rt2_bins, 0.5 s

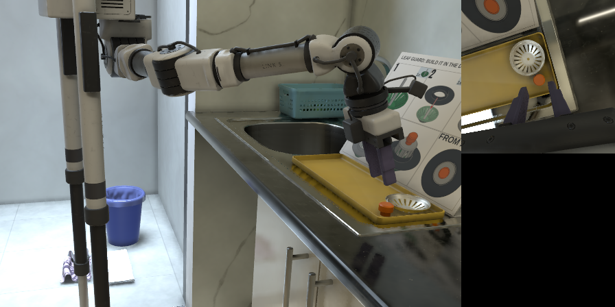R 512 -682 940, 32 -8 -94, -23 -97 0, 34. Base. Camera -88 -1278 1196, 43 86 -28, 90 -44 4

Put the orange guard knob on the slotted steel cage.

0 130 128 110 128 128 130 177 128 128 128
